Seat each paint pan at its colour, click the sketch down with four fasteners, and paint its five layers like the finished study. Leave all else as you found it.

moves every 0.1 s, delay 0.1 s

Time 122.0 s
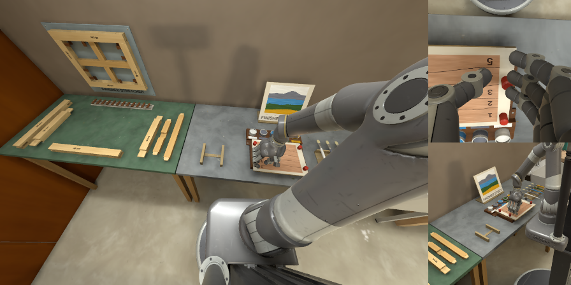C554 R563670343492600501401492513022t500476676i530522678m500521678r470521678e558526278

B442501487
B437501486
B434501485
B433501485
B433501484
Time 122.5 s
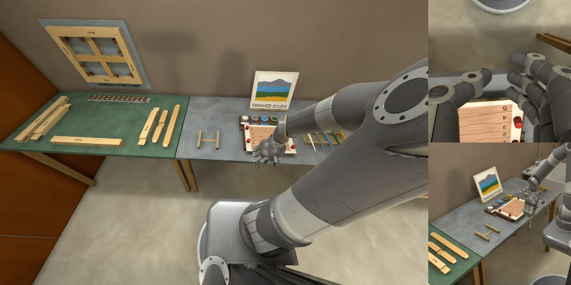C554 R563670343492600501401492513022t500476676i530522678m500521678r470521678e558526278

B434501484
B437501485
B442501486
B448501488
B454500490
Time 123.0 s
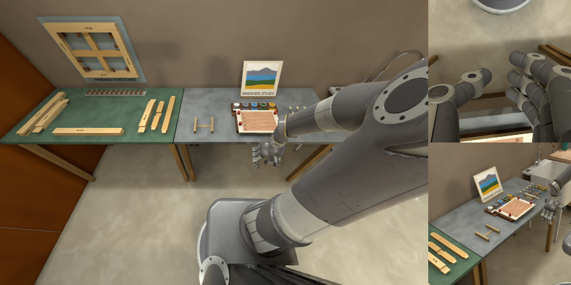C554 R563670343492600501401492513022t500476676i530522678m500521678r470521678e558526279

B462500492
B472500492
B482500494
B491500497
B501500495
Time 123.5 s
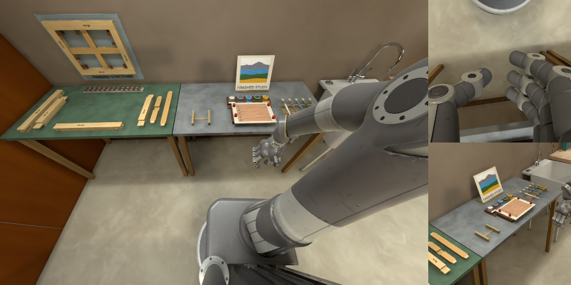C554 R563670343492600501401492513022t500476676i530522678m500521678r470521678e558526279

B512500486
B522500473
B532499461
R501500501 B541498450
B548498442
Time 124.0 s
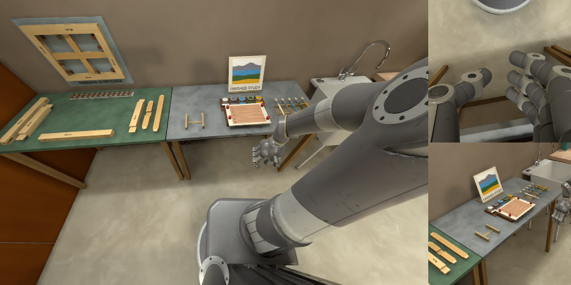C554 R563670343492600501401492513022t500476676i530522678m500521678r470521678e558526279

R501501501 B554497435
R501501500500501500500 B559496429
B562496425
R501500500 B562496426
B561496426
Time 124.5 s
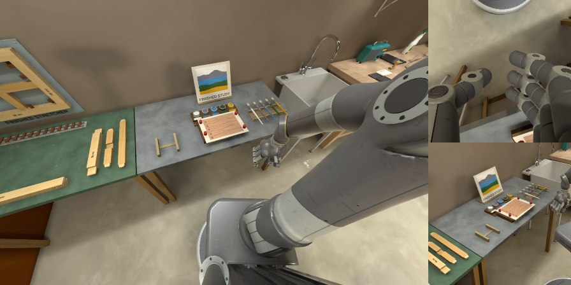C554 R563670343492600501401492513022t500476676i530522678m500521678r470521678e559526281

B559496429
R500500500 B556496434
B549497442
B542497451
B533498461
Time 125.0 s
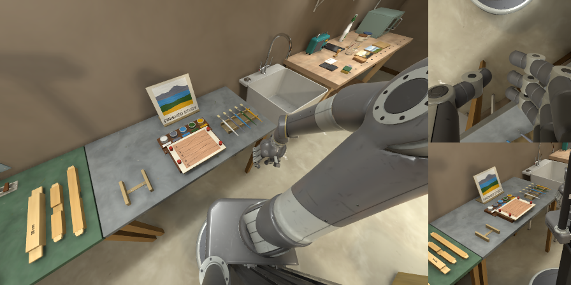C554 R563670342492600501401492514022t500476676i530522678m500521678r470521678e558526278

B524499473
R499499499 B514499485
R498499499
hold
R500500499
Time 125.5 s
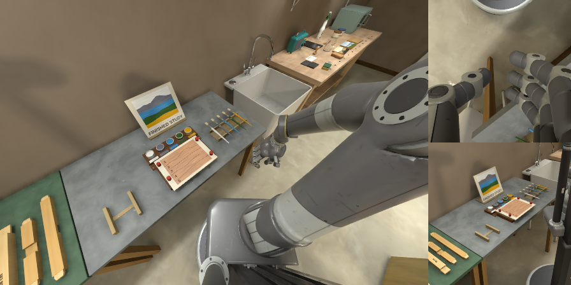C554 R563670343492600501401492514022t500476676i530522678m500521678r470521678e558526278

hold
hold
hold
R494500506500498500500
R487500515500495500500
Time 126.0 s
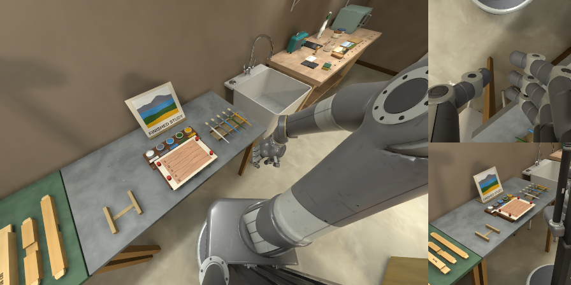C554 R563670343492600501401492514022t500476676i530522678m500521678r470521678e558526278

R475501527500490500500
R465501538500486500500
R459501545500484500500
R456501548500484500500
R456501548500483500500
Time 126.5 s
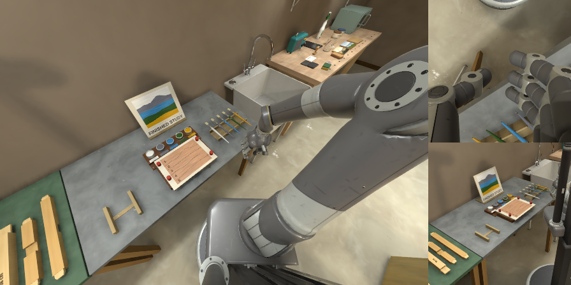C554 R548670359493600499401493493022t500476676i530522678m500521678r470521678e565531291

R456500548501483501500
R455500548501483501500
R455500547501483500500
R455501548501483500500
R457502547501483500500
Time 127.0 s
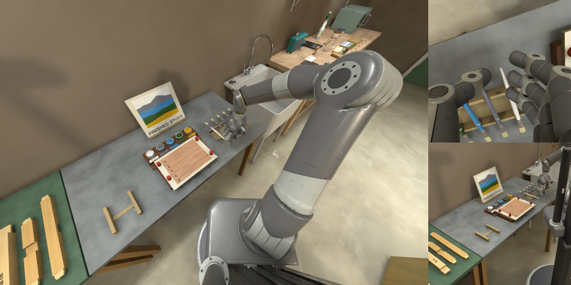C554 R523671385493600496408492461022t500476676i530522678m500521678r470521678e565544317

R461506542501483500500
R468511535501485501500
R481516522501489501500
R493517509501493500500
R499510501501496500500
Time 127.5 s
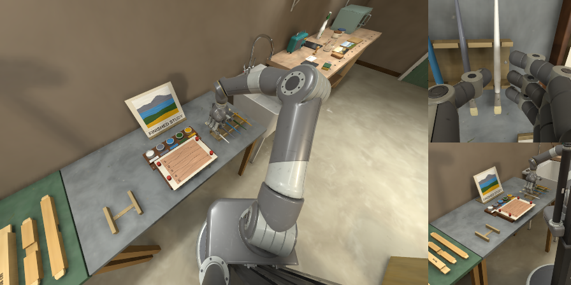C554 R504676405494600494423492437022t500476676i530522678m500521678r470521678e557560337

hold
hold
R500503501
R499508501
R499512501
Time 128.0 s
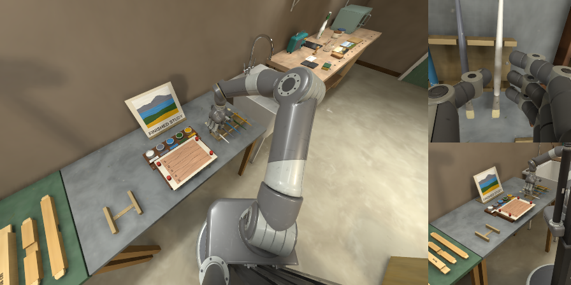C554 R504679406494600495425492434022t500476676i530522678m500521678r470521678e557561339

R500514500t500504500i500496500m500496500r500496500
R500512500t500505500i500495500m500495500r500495500
R500509500t500505500i500495500r500495500
Rt500505500i500495500m500495500r500495500
Rt500505500i500495500m500495500r500495500
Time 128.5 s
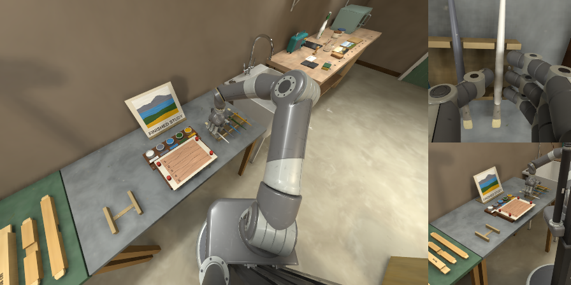C554 R503685406494600495425492434014t500480676i530518678m500517678r470517678e556565341

Rt500505500i500495500m500495500r500495500
R500500500t500500499i500498500m500499500r500499500
Rt500516493i500492497m500492497r500492497
Rt500531482i500484492m500484492r500484492
R500499500t500542473i500477488m500477488r500477488
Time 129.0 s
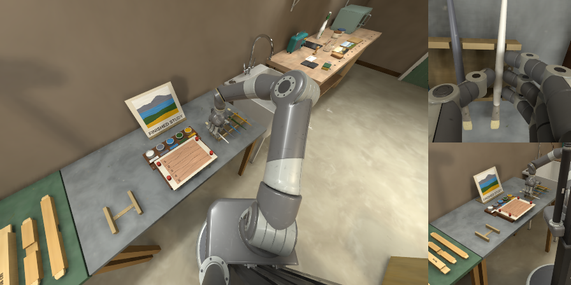C554 R503685406494600495425492434010t500482676i530514679m500514679r470514679e556565341

R500492500t500540475
R499483499r500477489
R493471495498500501500
R483463489494501501500e497490493
R468470479488504502500
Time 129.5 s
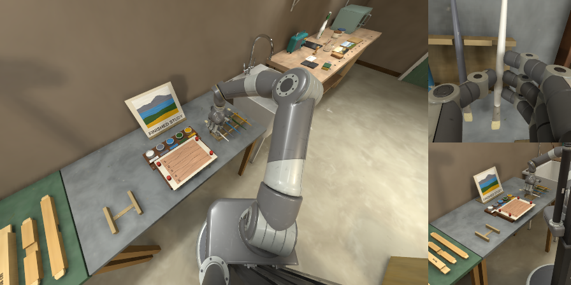C554 R502678406494600494425491434005t500485675i530513678m500513677r470513678e556561339

R455482471483505504500
R449489468480506504500
R449490467480506504500
R449491466480506504500
R449491466480506505500
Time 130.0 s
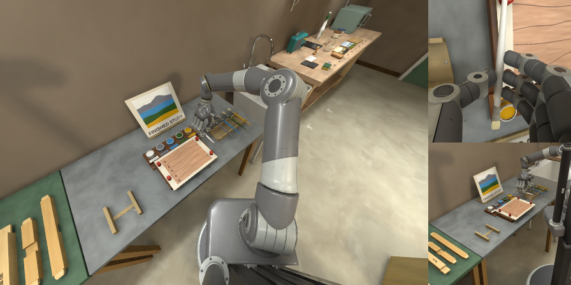C554 R479667390486593466421469448005t500485675i530513678m500513677r470513678e547565343

R449491466480506505500
R450491466480506505500
R449492466481506504500
R450492467481506504500
R450492466481507505500
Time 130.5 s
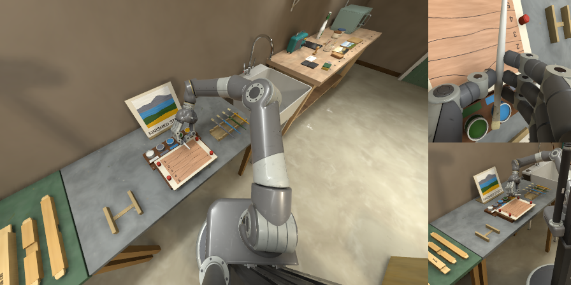C554 R450661370474573437419448473005t500485675i530513678m500513677r470513678e536577350

R450492466481507505500
R451492466481506505500
R454495469482506505500
R467505477487505504500
R481516486492503502500
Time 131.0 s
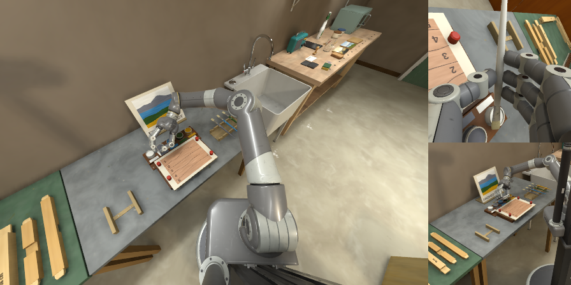C554 R423657352462545419422437502005t500485675i530513678m500513677r470513678e526590355

R492518494496502501500
R497516499
R500509500
hold
hold
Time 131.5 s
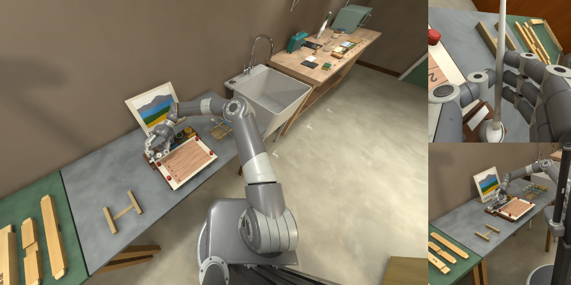C554 R417663348458537417424436509005t500485675i530513677m500513677r470513678e523598357

hold
R501493501
R503485499
R517481491
R533482483e537475496
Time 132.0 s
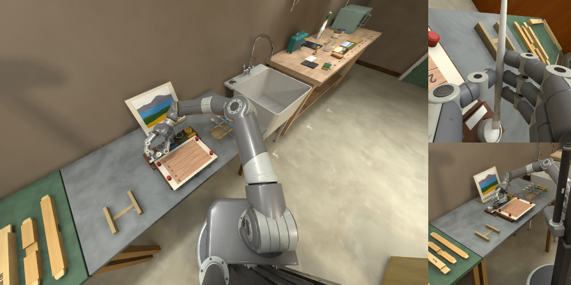C554 R418660347458538417424436509005t500485675i530513677m500513677r470513678e524596356

R544488478
R545499476
R530511480
R513520486
R503521492
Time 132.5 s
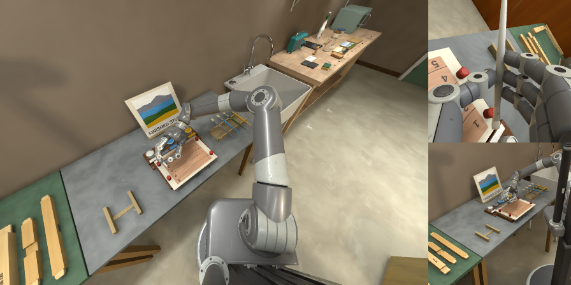C554 R437657337457538418424436510005t500485675i530513677m500513677r470513678e543585354

R502516499
R509508507
R518503516t500538476i500479490m500477489r500475488
R528502526
R537502533
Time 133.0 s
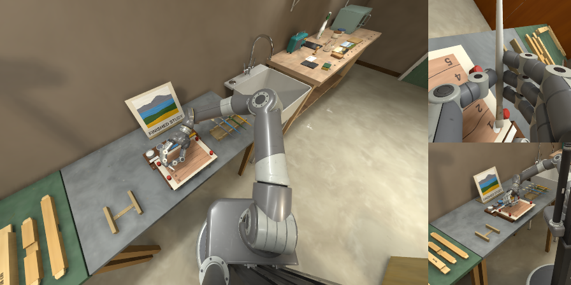C554 R441664338458537417424435509005t500485675i530511677m500514678r470515678e546588355

R541501537t500537477r500473487
R542501538
R542501537
R542501537
R542501537
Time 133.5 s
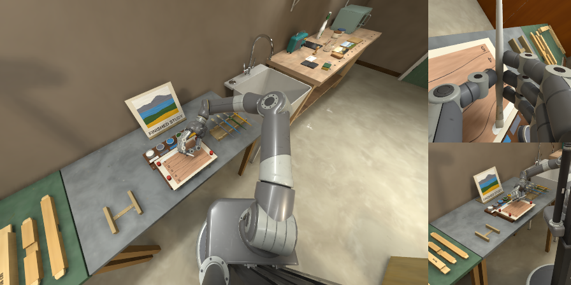C554 R462664357458537417425435509005t500485675i530511677m500513678r470515678e555591354

R540501535
R532501528
R522500519
R510495509i500481491r500472486
R500490499
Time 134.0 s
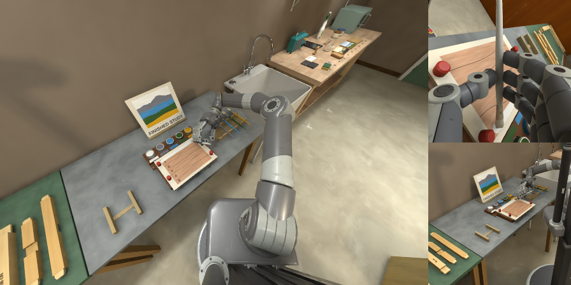C554 R480664372458537417425435509005t500485675i530511677m500513678r470515678e559596355

R484492483
R470497469
R463499463
R463499462
R464500462
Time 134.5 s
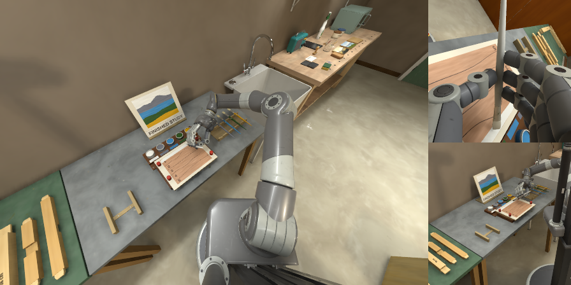C554 R470661362459538417424436509005t500485675i530513677m500513678r470514678e558590354

R464499463
R464499463
R464500462
R464500462
R466500465
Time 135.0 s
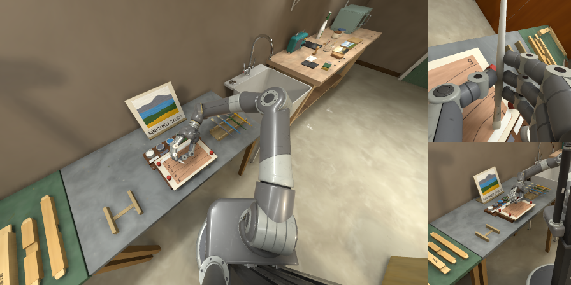C554 R450661341459538417423436509005t500485675i530513677m500513678r470514678e551585353

R479505479
R495510495
R508508508
R517504515
R528502525
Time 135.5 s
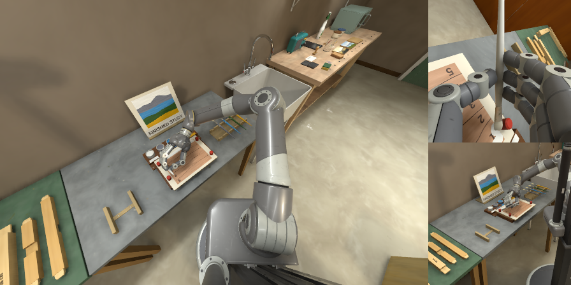C554 R442664332458537417424436509005t500485675i530512677m500513678r470515678e547586354

R537501533
R541501537
R539501536
R533501532
R527501527
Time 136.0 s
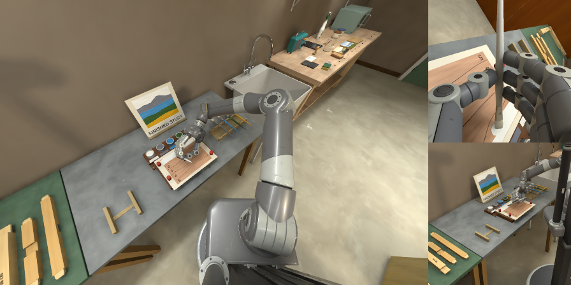C554 R460664349458538417425435509005t500485675i530512677m500513678r470515678e556588353

R525501523
R527501521
R531501525
R534501529
R529501526
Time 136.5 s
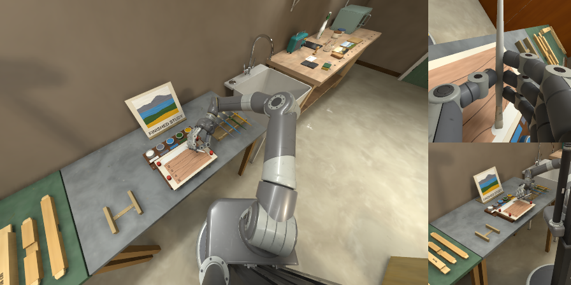C554 R475664362458538417424435509005t500485675i530512677m500513678r470515678e561591353

R521500519
R510495509
R500491499
R484492483
R470497469
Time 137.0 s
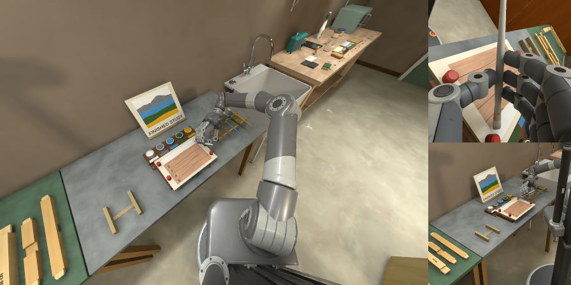C554 R483662369458538417424436509005t500485675i530513677m500513678r470514678e563592353

R464499463
R464499462
R464500462
R464500463
R464500463
